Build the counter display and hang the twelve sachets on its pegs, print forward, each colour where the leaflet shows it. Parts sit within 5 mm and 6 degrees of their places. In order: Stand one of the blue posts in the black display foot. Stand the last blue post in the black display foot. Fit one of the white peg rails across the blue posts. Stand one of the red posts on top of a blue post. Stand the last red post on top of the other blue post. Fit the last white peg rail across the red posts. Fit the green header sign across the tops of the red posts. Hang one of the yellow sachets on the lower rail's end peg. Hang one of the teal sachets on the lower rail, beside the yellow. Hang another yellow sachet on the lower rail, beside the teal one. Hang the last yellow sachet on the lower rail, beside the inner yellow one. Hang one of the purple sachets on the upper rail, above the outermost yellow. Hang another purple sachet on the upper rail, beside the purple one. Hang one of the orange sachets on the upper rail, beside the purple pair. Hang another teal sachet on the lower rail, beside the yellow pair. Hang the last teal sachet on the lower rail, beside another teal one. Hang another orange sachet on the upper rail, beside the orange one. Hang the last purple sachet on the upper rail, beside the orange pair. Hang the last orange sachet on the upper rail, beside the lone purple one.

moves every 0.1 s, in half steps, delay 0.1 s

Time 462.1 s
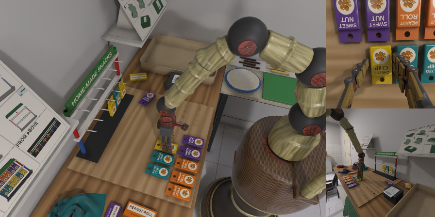C550 R514752408509600498471500404058e562594398

R504518500
R504512500
R504506500
hold
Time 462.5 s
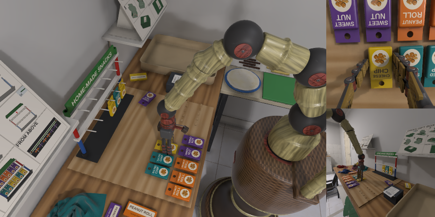C550 R514756408508600498471500404058e561596398

hold
R502496502
hold
hold
R502496502500500500486
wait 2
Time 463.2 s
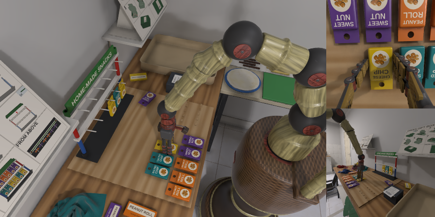C550 R514756408508600498471500404058e561596398

hold
hold
hold
hold
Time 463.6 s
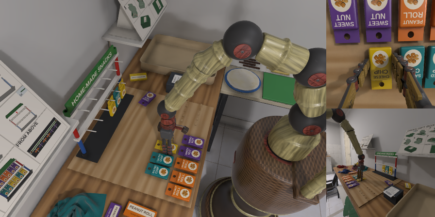C550 R514756408508600498471500404050e561596398

hold
R502496500
R502488500
R502474502
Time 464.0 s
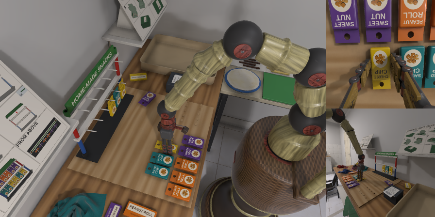C550 R514756408509600498471500404045e561595398

R496454504500500504500
R488442506502500510500
R472446511505500520500
R458460515507502530500
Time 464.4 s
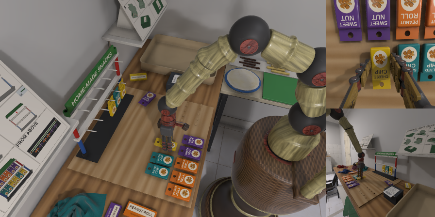C550 R512747408504600499471500404045e567589397

R443474522509502540500
R431478528511502548500
R425478530514500552500
R423476530514502554500
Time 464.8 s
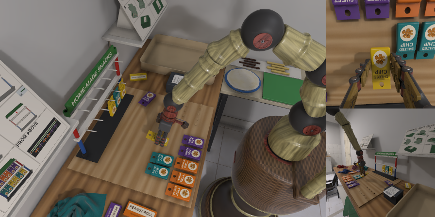C550 R500742413476597505470498405045e572586396

R423476528514502556500
R423478530514502556500
R423478530516500556500
R423478532516500556500
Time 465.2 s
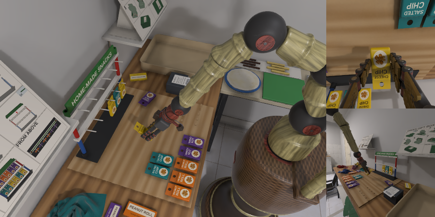C550 R486739417447584513471496405045e573589396

R423478532516502556500
R425480530516502556500
R425480530516504556500
R427480530516504556500
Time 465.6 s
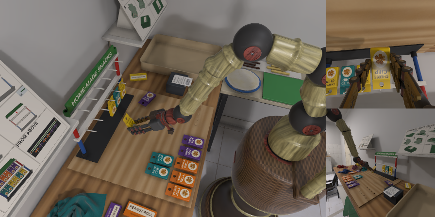C550 R468734424418553522471495404045e565604399

R431484528515504550500
R439490526513504544500
R447498522511504536500
R456502517509504530500
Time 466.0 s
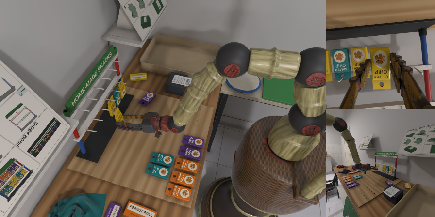C550 R454732429407522528470495405045e556621401

R468504513507502522500
R480504509504500514500
R492502506
hold
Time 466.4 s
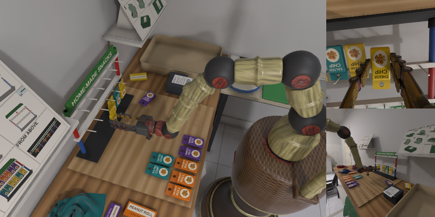C550 R447734431405509529470495405045e552630402

hold
hold
hold
hold
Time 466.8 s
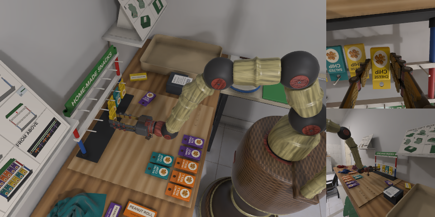C550 R447734431405509529470495405045e552630402

R494498504
R486498506
R474500511
R466504513502500502500
R468506513
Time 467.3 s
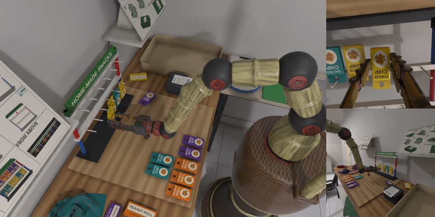C550 R443734433405509529470495405045e550633403

R474506511500500500500
R482500507
R490500504
hold
